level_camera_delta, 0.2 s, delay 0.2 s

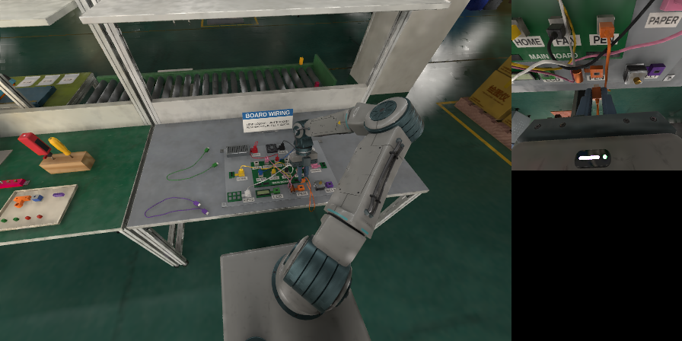R 213 720 511, 8 89 -45, 98 1 19, 16. Base. Camera 801, 0 79 61, 100 0 0

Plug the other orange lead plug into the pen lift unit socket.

R501521502480507497484 B500500500
